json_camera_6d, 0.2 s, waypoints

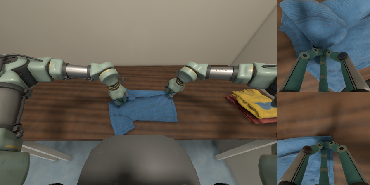R 210 -1 647, -14 40 91, 76 63 -17, 1, tips 0 -6 148, 7 7 148, -8 7 149. L -104 58 587, 14 60 79, 97 -25 1, 1, tips 0 8 147, 9 -5 146, -5 -5 148. Base. Head 0 45. Camera 1285, 0 -70 -71
{"right": {"position": [0.210, -0.001, 0.647], "rotation": [0.636, -0.665, 0.391, 0.760, 0.629, -0.166], "gripper": 0.001, "thumb": [0.000, -0.006, 0.148], "index": [0.007, 0.007, 0.148], "middle": [-0.008, 0.007, 0.149]}, "left": {"position": [-0.104, 0.058, 0.587], "rotation": [-0.204, -0.764, 0.612, 0.969, -0.247, 0.014], "gripper": 0.001, "thumb": [0.000, 0.008, 0.147], "index": [0.009, -0.005, 0.146], "middle": [-0.005, -0.005, 0.148]}, "base": [0.000, 0.000, 0.000], "head": [-0.001, 0.785]}

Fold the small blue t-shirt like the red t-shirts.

{"right": {"position": [0.210, -0.010, 0.655], "rotation": [0.638, -0.662, 0.394, 0.758, 0.629, -0.170], "gripper": 0.052, "thumb": [0.000, 0.031, 0.121], "index": [-0.030, -0.018, 0.108], "middle": [0.032, -0.019, 0.107]}, "left": {"position": [-0.105, 0.055, 0.591], "rotation": [-0.204, -0.764, 0.612, 0.969, -0.247, 0.015], "gripper": 0.046, "thumb": [0.000, -0.024, 0.122], "index": [-0.027, 0.016, 0.111], "middle": [0.032, 0.019, 0.107]}, "base": [0.000, 0.000, 0.000], "head": [-0.001, 0.779]}
